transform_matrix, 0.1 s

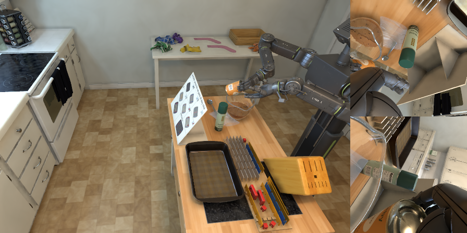R 539 -173 1144, 74 -45 -50, 52 86 0, 67, tips 13 2 105, 18 82 106, 4 81 106, -10 79 102, -23 79 90. L 656 114 1301, 93 -36 -1, 21 53 82, 81, tips 13 11 103, 20 -89 104, 5 -90 105, -9 -34 55, -18 -33 51. Base. Camera 1193 941 1894, -15 -75 -64, -98 18 3
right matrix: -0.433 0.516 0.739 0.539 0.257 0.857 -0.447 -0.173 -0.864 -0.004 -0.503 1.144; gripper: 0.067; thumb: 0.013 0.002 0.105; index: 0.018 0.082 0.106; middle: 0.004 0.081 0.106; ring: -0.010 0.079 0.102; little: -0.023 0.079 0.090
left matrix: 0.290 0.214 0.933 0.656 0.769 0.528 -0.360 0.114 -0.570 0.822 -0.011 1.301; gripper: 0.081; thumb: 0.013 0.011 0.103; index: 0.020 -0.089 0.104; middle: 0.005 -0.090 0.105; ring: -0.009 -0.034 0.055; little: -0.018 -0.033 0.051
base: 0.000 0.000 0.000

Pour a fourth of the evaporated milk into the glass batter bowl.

right matrix: -0.430 0.516 0.741 0.539 0.256 0.857 -0.448 -0.173 -0.866 -0.003 -0.500 1.144; gripper: 0.052; thumb: 0.013 0.045 0.097; index: 0.017 0.063 0.108; middle: 0.004 0.063 0.104
left matrix: 0.290 0.214 0.933 0.655 0.769 0.528 -0.360 0.114 -0.570 0.822 -0.011 1.301; thumb: 0.013 0.010 0.103; ring: -0.008 -0.033 0.056
